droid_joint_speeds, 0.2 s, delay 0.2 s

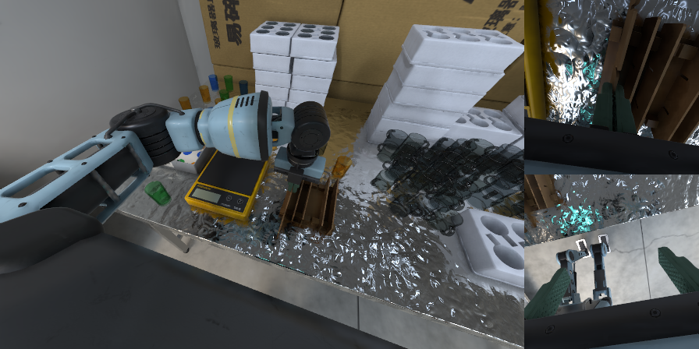R joints 155 61 -81 128 -52 108 -105, 327 -257 323, 0 0 -100, 0 -100 0, 110. L joints 110 16 -83 93 79 -95 73, 501 24 60, 1 1 -100, -5 -100 -1, 2. Torso joints 340. Base. Head 18 52. Camera 208 23 473, 59 19 -79, 30 -95 0

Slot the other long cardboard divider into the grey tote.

[0.03, -0.03, 0.01, -0.03, 0.03, 0.02, 0.02, 0.00, 0.28, 0.28, 0.18, 0.17, 0.33, -0.20, -0.53, 1.00, -0.012, 0.000, 0.000, 0.00, 0.00, 0.00]
